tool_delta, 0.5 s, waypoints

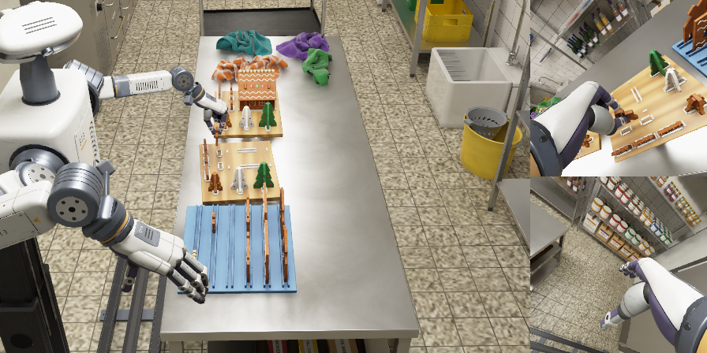R -154 759 746, 0 100 0, 100 0 1, 96, tips 15 -12 123, 21 106 124, 4 106 125, -13 107 122, -28 104 102. L -151 1182 1882, 2 100 -1, -99 2 -13, 0, tips 15 -36 124, 16 -54 126, 7 -45 63, -10 -43 56, -22 -42 51. Base. Camera 2189, 0 59 81, 100 -1 0

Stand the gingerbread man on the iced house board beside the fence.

R500500500 L431495557500499499500t501489496i502511495m500501501r500500500l500500500 B500500500
